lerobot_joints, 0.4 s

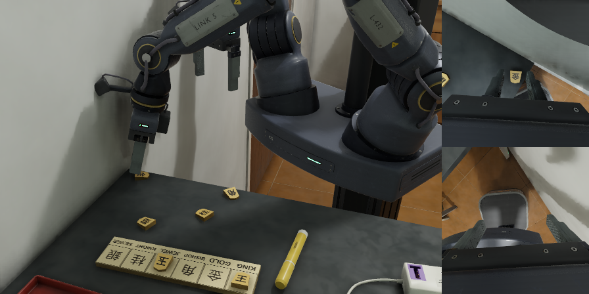R joints -28 3 0 124 -20 64 38, 299 -136 152, 0 0 -100, 0 -100 0, 110. L joints -30 56 5 81 -30 44 20, 523 -97 39, 21 -14 -97, -54 -84 0, 39. Torso joints 442. Camera 834 583 469, -53 -70 -48, -79 61 -1
{"right_j1.pos": -27.6, "right_j2.pos": 3.3, "right_j3.pos": 0.1, "right_j4.pos": 123.9, "right_j5.pos": -19.8, "right_j6.pos": 63.9, "right_j7.pos": 38.2, "right_grip.pos": 100, "left_j1.pos": -30.5, "left_j2.pos": 55.5, "left_j3.pos": 4.7, "left_j4.pos": 80.5, "left_j5.pos": -30.3, "left_j6.pos": 43.9, "left_j7.pos": 20.0, "left_grip.pos": 35, "t1.pos": 441.9}

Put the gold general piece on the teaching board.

{"right_j1.pos": -27.6, "right_j2.pos": 3.4, "right_j3.pos": 0.1, "right_j4.pos": 123.9, "right_j5.pos": -19.8, "right_j6.pos": 63.9, "right_j7.pos": 38.2, "right_grip.pos": 100, "left_j1.pos": -30.5, "left_j2.pos": 57.2, "left_j3.pos": 3.8, "left_j4.pos": 81.4, "left_j5.pos": -31.0, "left_j6.pos": 40.8, "left_j7.pos": 20.9, "left_grip.pos": 26, "t1.pos": 441.9}
